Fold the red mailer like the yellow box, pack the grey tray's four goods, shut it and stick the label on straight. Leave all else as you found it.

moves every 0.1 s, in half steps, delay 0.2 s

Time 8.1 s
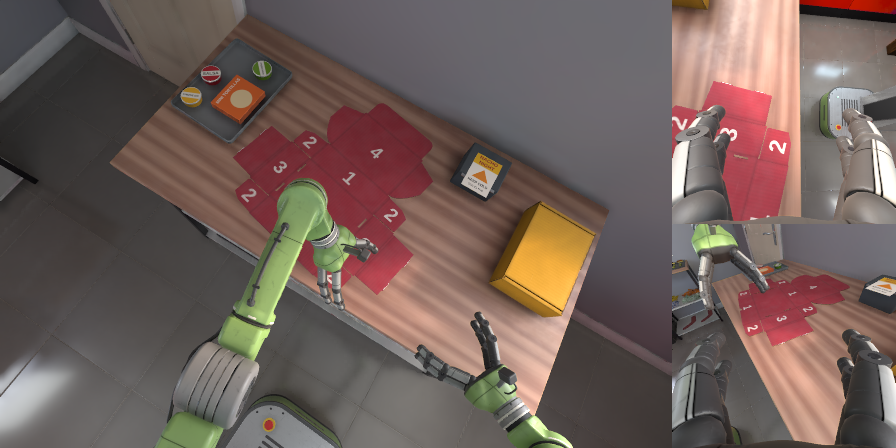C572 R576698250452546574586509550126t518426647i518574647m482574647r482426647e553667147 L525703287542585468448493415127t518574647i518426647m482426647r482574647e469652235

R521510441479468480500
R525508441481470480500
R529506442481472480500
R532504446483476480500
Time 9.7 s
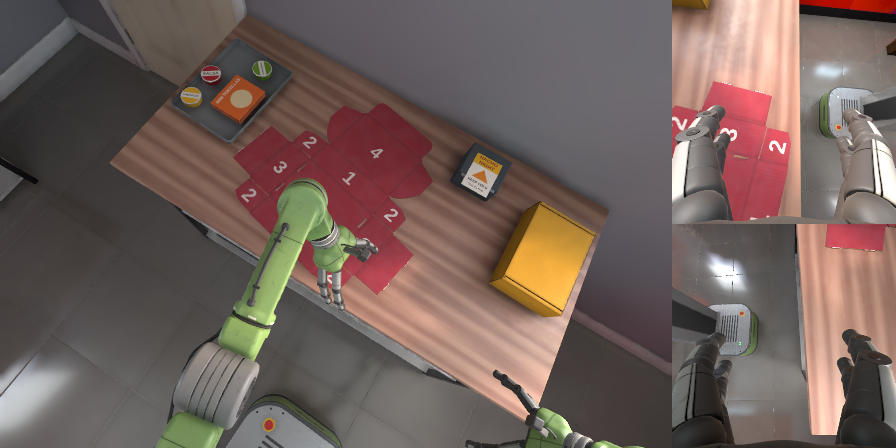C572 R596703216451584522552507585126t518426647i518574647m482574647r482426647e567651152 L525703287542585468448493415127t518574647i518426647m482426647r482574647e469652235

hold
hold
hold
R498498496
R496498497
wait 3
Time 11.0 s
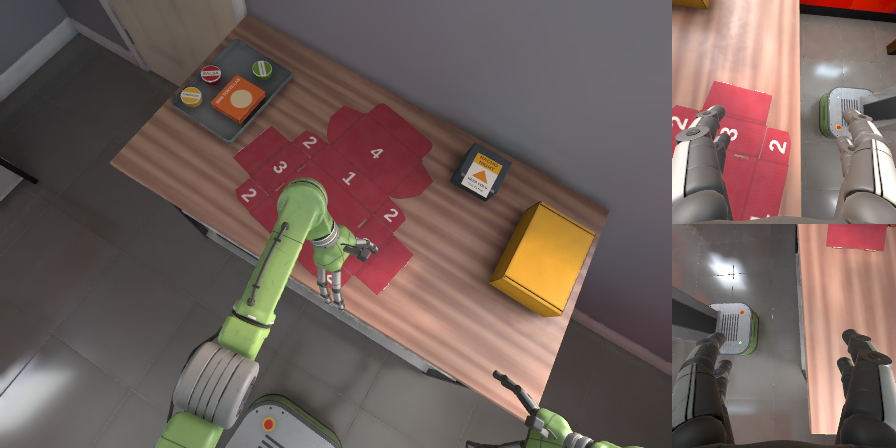C572 R595703217451584523552507585126t518426647i518574647m482574647r482426647e565651155 L524702288542585468448493415127t518574647i518426647m482426647r482574647e467652238

B525541502
B529548502
B532553502
B534557502
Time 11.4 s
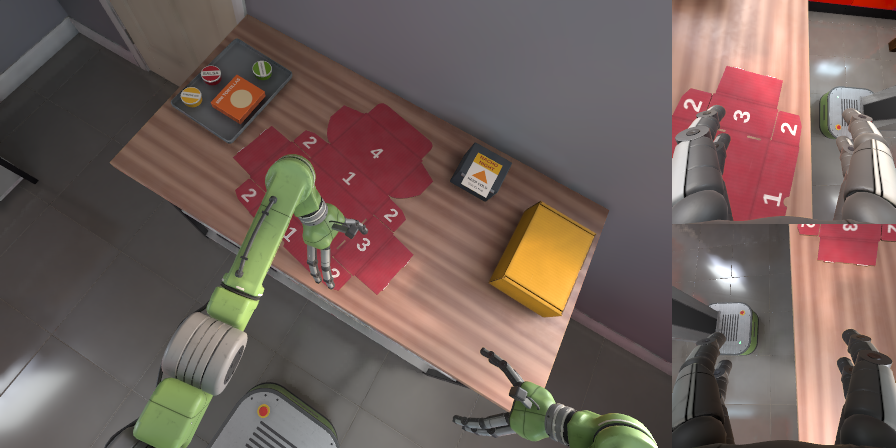C572 R587703234451584522551507585126t518426647i518574647m482574647r482426647e557651173 L516703304542585468449493414127t518574647i518426647m482426647r482574647e459651256

B535559503
B536560503
B537561503
B536559502
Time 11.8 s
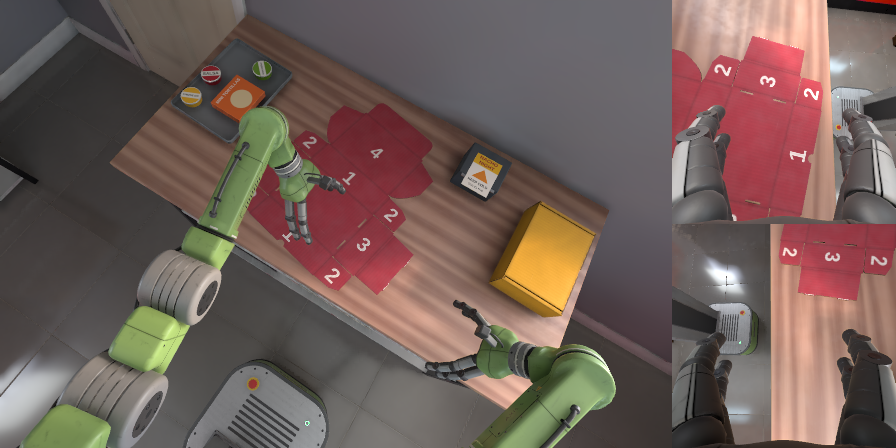C572 R574703260451584522551507586126t518426647i518574647m482574647r482426647e544651199 L503703330542585468449493414127t518574647i518426647m482426647r482574647e446652281

B534557502
B532553502
B529548503
B525542502
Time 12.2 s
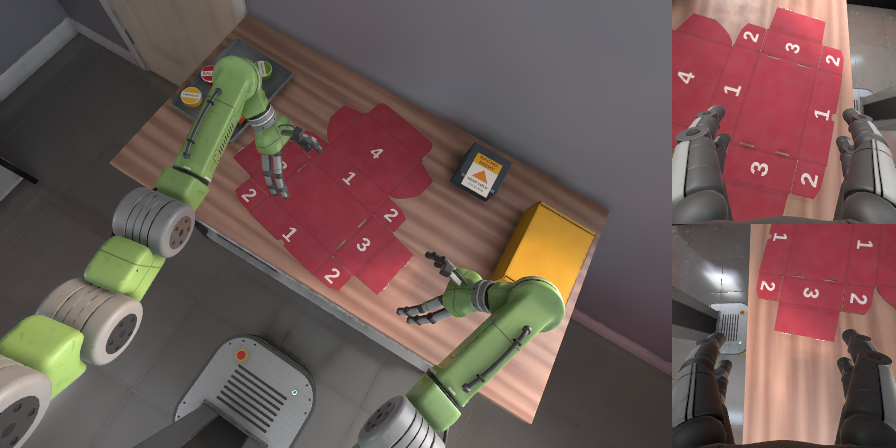C572 R561703287451585521550507586126t518426647i518574647m482574647r482426647e532651224 L489703356543585468450493414127t518574647i518426647m482426647r482574647e432652306

B521535502
B516526501
B511517501
B505509500
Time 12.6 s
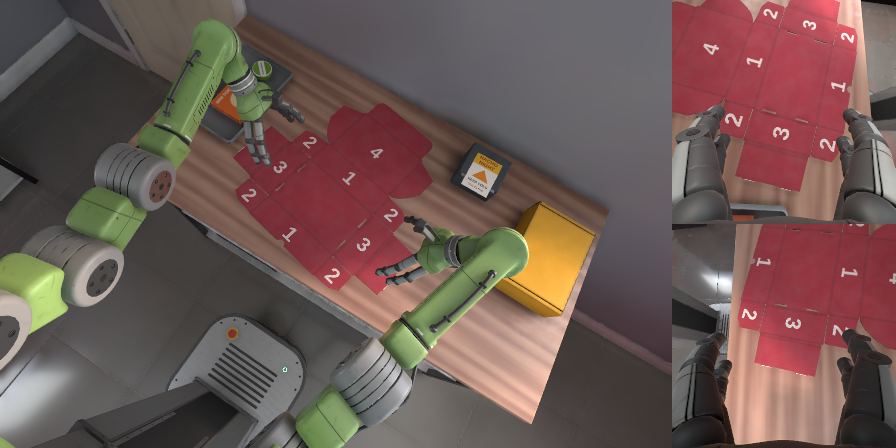C572 R551703305451585521550507586126t518426647i518574647m482574647r482426647e524651240 L479703374543585468450493413127t518574647i518426647m482426647r482574647e424652321

hold
hold
hold
hold
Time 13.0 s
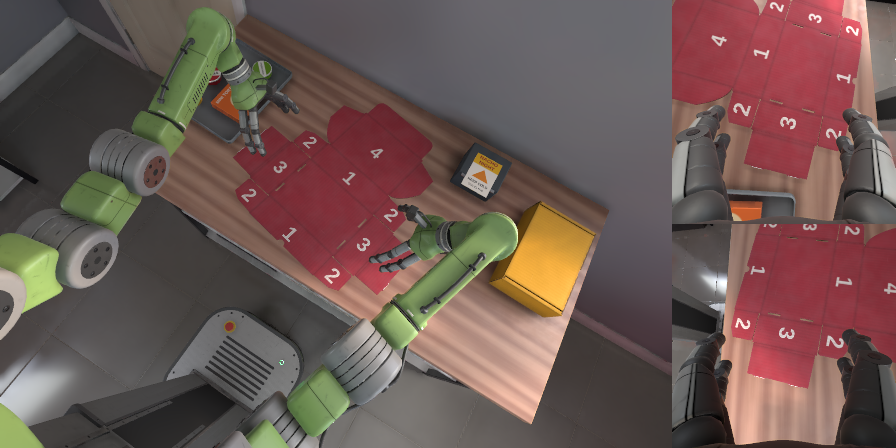C572 R550703308451585521550507586126t518426647i518574647m482574647r482426647e523651243 L477703377543585468450493413127t518574647i518426647m482426647r482574647e423652323

hold
hold
hold
hold
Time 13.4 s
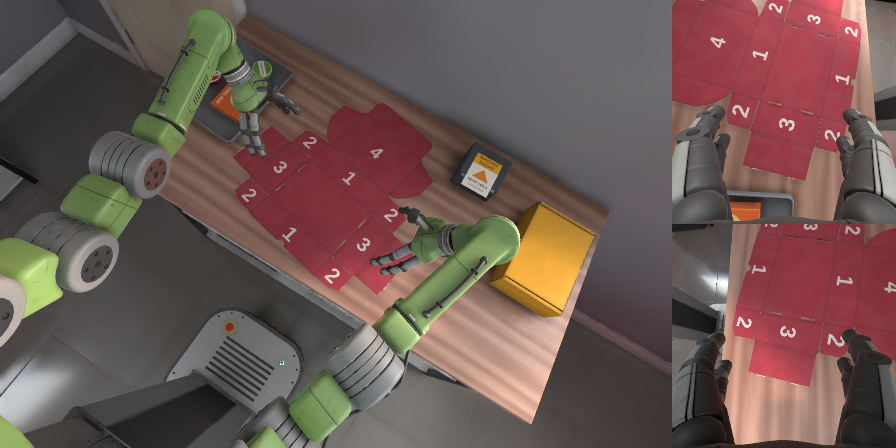C572 R550703308451584521550507586126t518426647i518574647m482574647r482426647e523651243 L477703376543585469450493413127t518574647i518426647m482426647r482574647e423652324

hold
R500500496 L500500496
R498510498e502512504 L498510498e502510504
R498526500e502528504 L498526498e502526504
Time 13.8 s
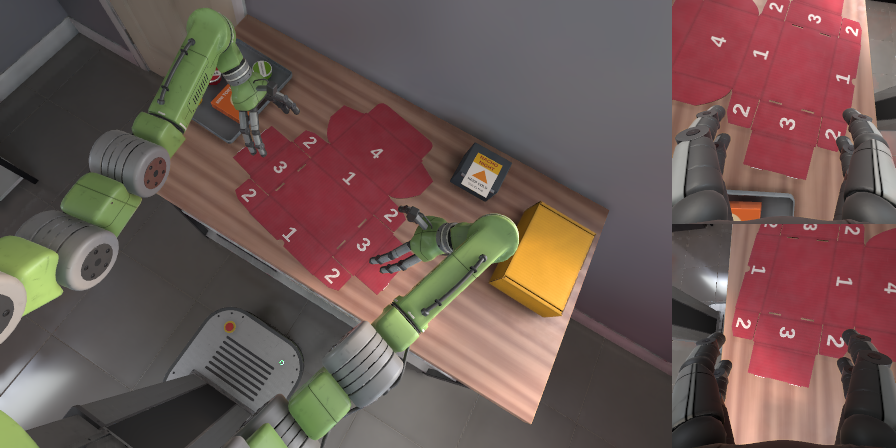C572 R550703308451585521550507586126t518426647i518574647m482574647r482426647e523652243 L477702377543585469450493413127t518574647i518426647m482426647r482574647e423652324

R498544500e502542504 L498542498e502540504
R500552498e502550504 L500552498e502546504
R498552498e502550502 L500552496e502548502
R498548496e502548504 L500548496e502546502
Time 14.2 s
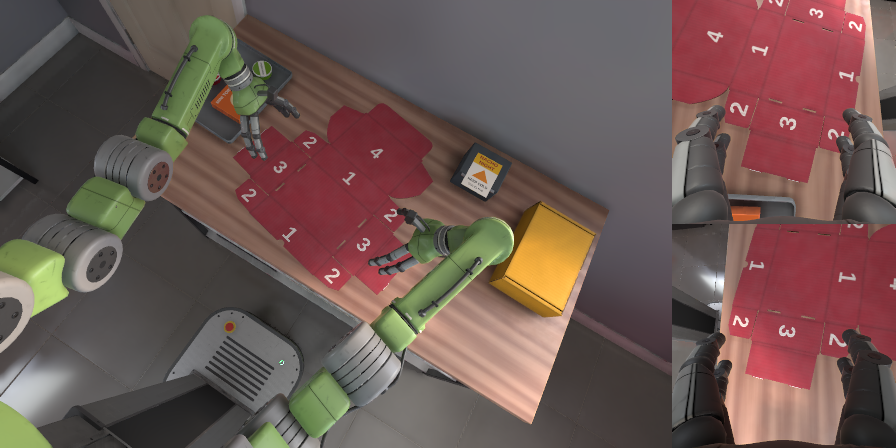C572 R550710308451585521550507586126t518426647i518574647m482574647r482426647e523659243 L477709377543585468450493413127t518574647i518426647m482426647r482574647e423659324

R498542496e502544504 L498542496e502542504
R500540496e502542504 L498540496e502540504
R498532498e502538504 L498530498e502536504
R498516498e502524504 L498516498e502524504
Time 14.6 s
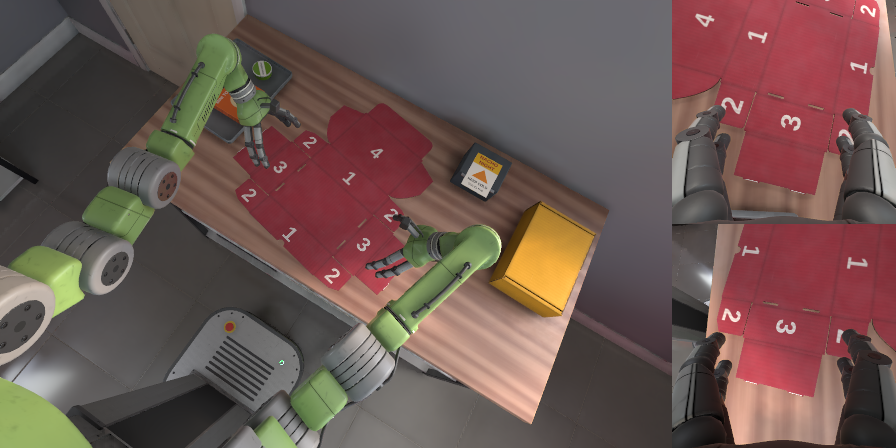C572 R550720308451584521550507586126t518426647i518574647m482574647r482426647e523669243 L477720376543585469450493413127t518574647i518426647m482426647r482574647e423669324

hold
hold
hold
hold
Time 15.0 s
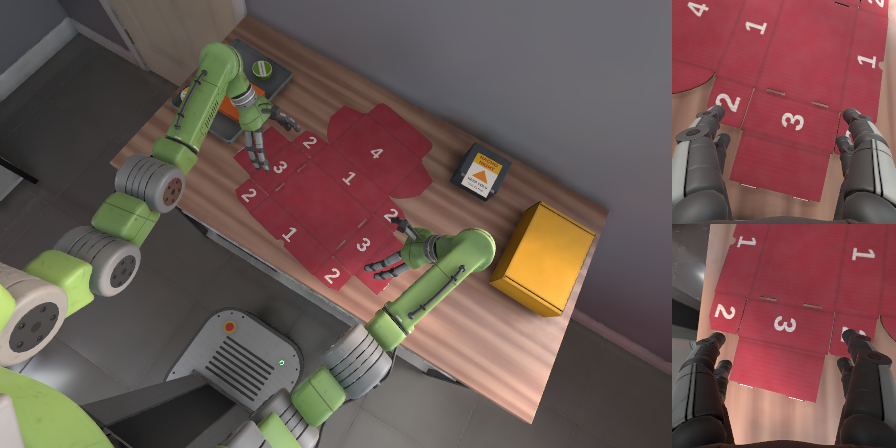C572 R550723308451584521550507586126t518426647i518574647m482574647r482426647e523672243 L477723377543585469450493413127t518574647i518426647m482426647r482574647e423672324

R502522504 L504520503500502500500
R507542507500502500500 L511542509
R505550505 L509550509500502500500
R500542500500502498500 L502542504
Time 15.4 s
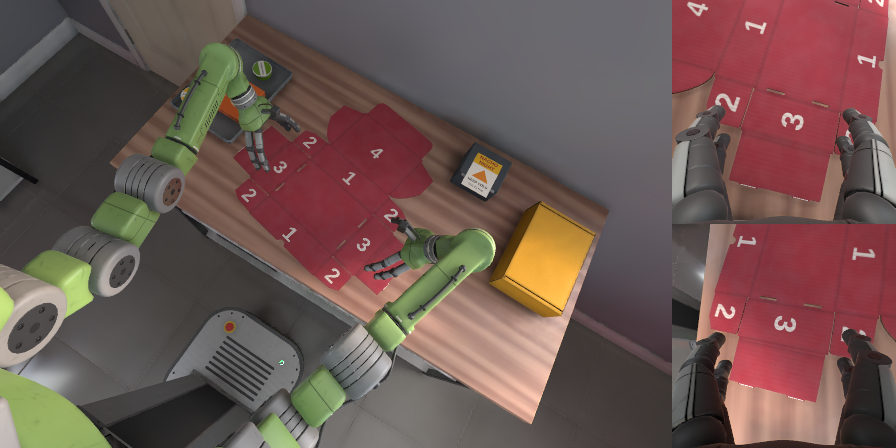C572 R550726308451584521550507586126t518426647i518574647m482574647r482426647e523674244 L478726377543585468450493414127t518574647i518426647m482426647r482574647e424672325

R497532494 L498532496
R493522493 L493522491502500498500
R496510499502502502500 L482512484500500496500
R496506502505502507500 L471506477495500495500
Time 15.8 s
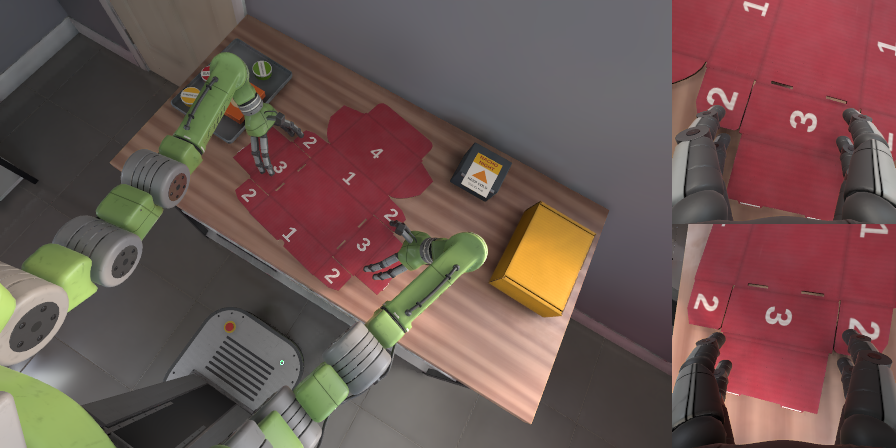C572 R551734308452585521551507586126t518426647i518574647m482574647r482426647e523678243 L479734378542585468449493414127t518574647i518426647m482426646r482574647e424674326

R497504508505500511500 L462502468493498491500
R497504510506500513500 L453502461491498489500m500504502
R496504513506500515500 L448502456490500487500m500505502
R493502511506502515500 L448502456490500487500m500506502
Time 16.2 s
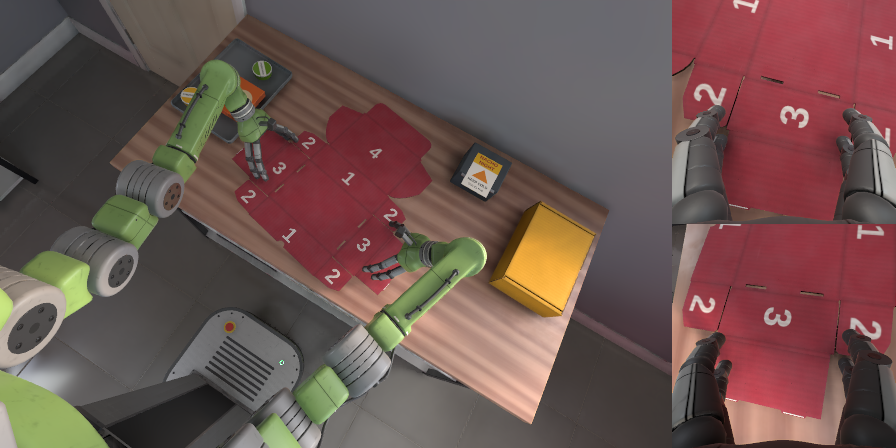C572 R551735310448582525551506586126t518426647i518574647m482575646r482426647e525678244 L473735373547581466449494414127t518574647i518426647m482422645r482574647e418681320

R493502509504500514500m500498501 L455502461491500489500m500507503
R495502505503500510500 L466500468491500493500m500507503
R494502503 L479502480m500507503
R496502500499500504500m500497501 Lm500508503
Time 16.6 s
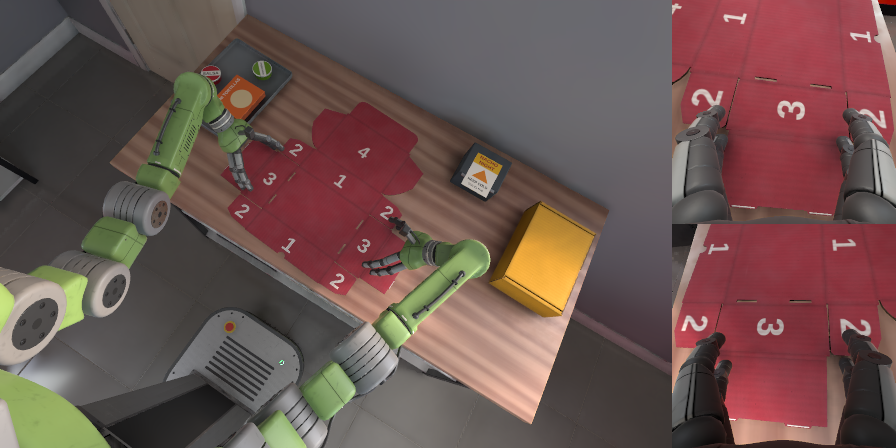C572 R550734312442576530551506586126t518426647i518574647m482575646r482426647e528677245 L464735366554575463449495414127t518574647i518426647m482423645r482574647e411685313

hold
L498502496
Rm500497501 Lm500509503 B499500500
B491500500
